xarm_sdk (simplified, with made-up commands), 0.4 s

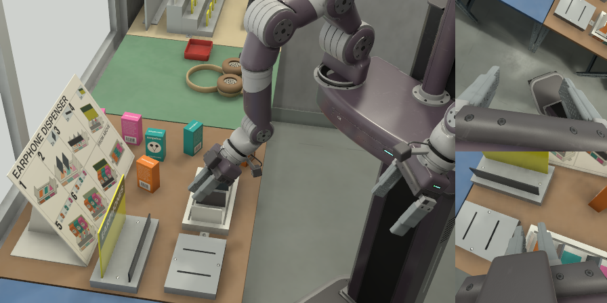R 457 -241 935, 65 -18 -74, -27 -96 0, 22. L 328 205 1164, 38 -21 -90, -48 -88 0, 94. Base. Camera 1106 651 1958, -50 -60 -63, -79 61 5
right.set_servo_cartesian([457.4, -240.9, 935.0, 179.9, -42.4, -15.5])
right.set_gripper_position(200)
left.set_servo_cartesian([327.5, 204.5, 1163.7, 179.8, -25.8, -28.7])
left.set_gripper_position(850)
base.move(0.0, 0.0, 0.0)

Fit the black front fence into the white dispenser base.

right.set_servo_cartesian([500.3, -241.0, 935.4, 179.9, -40.6, 1.9])
left.set_servo_cartesian([327.8, 204.2, 1163.6, 179.8, -25.8, -28.7])
